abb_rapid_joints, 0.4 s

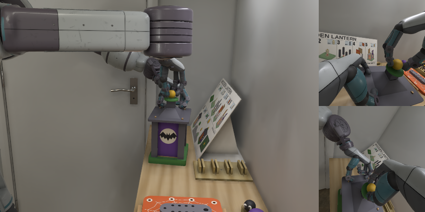R joints 99 5 -96 94 57 -66 67, 618 299 1106, -1 0 -100, 85 52 -1, 24, tips 21 35 153, 34 79 155, 8 79 154. L joints 84 73 -98 90 146 -39 -23, 641 366 1016, -20 -66 -72, -96 30 0, 31, tips 25 -22 138, 25 -93 139, 9 -54 91. Torso joints 561. Base. Camera 335 -972 1414, 17 95 -27, 98 -17 2
T_ROB_R: MoveAbsJ [99.0,5.0,-96.0,94.1,56.8,-66.0,66.8], vmax, fine, tool0;
T_ROB_R: g_MoveTo 23.7;
T_ROB_R: Set_thumb [20.9,35.1,152.6];
T_ROB_R: Set_index [33.5,79.1,154.5];
T_ROB_R: Set_middle [8.4,79.3,153.8];
T_ROB_L: MoveAbsJ [84.2,72.7,-97.9,89.8,145.9,-38.6,-22.9], vmax, fine, tool0;
T_ROB_L: g_MoveTo 30.9;
T_ROB_L: Set_thumb [24.6,-22.1,138.0];
T_ROB_L: Set_index [24.6,-92.9,139.2];
T_ROB_L: Set_middle [8.7,-53.9,91.4];
Set_torso [561.3];
Set_base [0.0,0.0,0.0];

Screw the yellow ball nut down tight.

T_ROB_R: MoveAbsJ [97.0,-5.8,-94.0,86.1,53.4,-97.4,106.3], vmax, fine, tool0;
T_ROB_R: g_MoveTo 8.7;
T_ROB_R: Set_thumb [23.1,48.7,149.4];
T_ROB_R: Set_index [32.3,70.4,152.1];
T_ROB_R: Set_middle [8.3,73.2,151.6];
T_ROB_L: MoveAbsJ [84.0,72.5,-98.0,89.6,145.9,-38.6,-22.9], vmax, fine, tool0;
T_ROB_L: g_MoveTo 32.3;
T_ROB_L: Set_thumb [23.7,-22.1,137.8];
T_ROB_L: Set_index [23.7,-94.5,140.1];
T_ROB_L: Set_middle [8.7,-54.0,90.7];
Set_base [-0.1,0.0,0.0];
